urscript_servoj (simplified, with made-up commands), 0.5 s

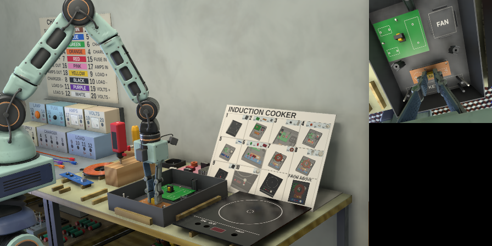R joints 33 36 -9 120 12 25 -51, 344 -264 42, 0 0 -100, -1 -100 0, 18. Torso joints 379. Base. Camera -722 -1424 613, 71 67 -21, 68 -73 -7
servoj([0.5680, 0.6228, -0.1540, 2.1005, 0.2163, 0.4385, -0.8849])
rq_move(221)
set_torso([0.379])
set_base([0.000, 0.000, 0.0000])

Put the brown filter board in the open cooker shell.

servoj([0.5764, 0.6453, -0.1447, 2.0997, 0.2218, 0.4149, -0.8907])
rq_move(238)
set_base([0.000, 0.000, -0.0002])
